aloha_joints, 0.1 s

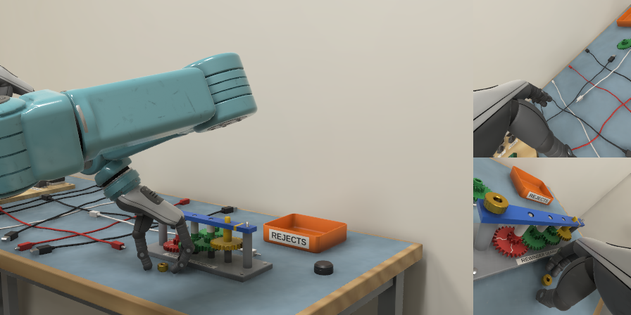R joints 112 17 -113 116 76 -102 157, 451 -125 14, 0 1 -100, 51 -86 -1, 33, tips 15 22 124, 24 71 125, 6 70 125. L joints 80 63 -33 129 72 -105 51, 459 292 206, 0 0 -100, -100 0 0, 96, tips 15 12 123, 21 -106 124, 4 -106 125. Torso joints 222. Base. Camera -269 -860 375, 77 61 -17, 62 -78 -1
[1.388, 1.099, -0.572, 2.257, 1.264, -1.835, 0.899, 1.00, 0.015, 0.012, 0.123, 0.021, -0.106, 0.124, 0.004, -0.106, 0.125, 1.958, 0.302, -1.965, 2.023, 1.329, -1.779, 2.746, 0.35, 0.015, 0.022, 0.124, 0.024, 0.071, 0.125, 0.006, 0.070, 0.125, 0.222, 0.000, 0.000, 0.000]

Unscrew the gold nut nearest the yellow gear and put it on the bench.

[1.387, 1.100, -0.572, 2.258, 1.265, -1.834, 0.899, 1.00, 0.015, 0.012, 0.123, 0.021, -0.106, 0.124, 0.004, -0.106, 0.125, 1.985, 0.305, -1.944, 2.024, 1.365, -1.795, 2.743, 0.34, 0.015, 0.024, 0.124, 0.024, 0.072, 0.125, 0.007, 0.070, 0.125, 0.223, 0.000, 0.000, 0.000]
